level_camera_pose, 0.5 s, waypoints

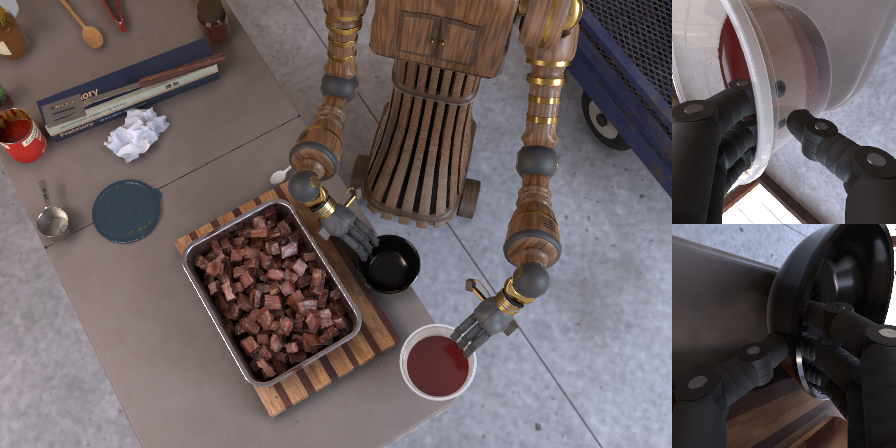R 48 1954 709, 61 67 -41, 51 -74 -44, 0, tips 0 -6 142, 23 16 147, 0 11 147, -23 15 147. L 272 1865 447, -51 77 -39, 61 64 46, 0, tips 0 11 144, 23 -8 147, 0 -6 146, -23 -13 146. Camera 2868, -1 93 37, 100 1 0
R512988427561567459551426456000t500500500i500500500m500500500r500500500 L568966362449577461561564546000t500500500i500500500m500500500r500500500

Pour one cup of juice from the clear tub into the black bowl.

R512988427562567458551426456000t500515494i500483491m500479488r500479489 L568966362448576461560565546001t500477488i500518491m500515492r500519490
